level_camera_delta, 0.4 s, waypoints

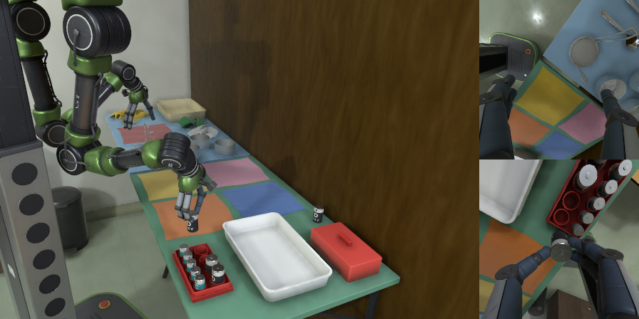R -122 583 929, 0 100 1, -49 0 -87, 24, tips 0 -20 144, 12 21 146, -12 22 146. L -413 497 1521, 0 100 0, 52 0 85, 126, tips 0 75 145, 12 -74 147, -12 -74 147. Base. Camera 1523, 1 40 92, 100 -3 0

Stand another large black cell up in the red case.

R538502447499562500485t500517493i500486495m500484495 L500500500500500500500 B500500500
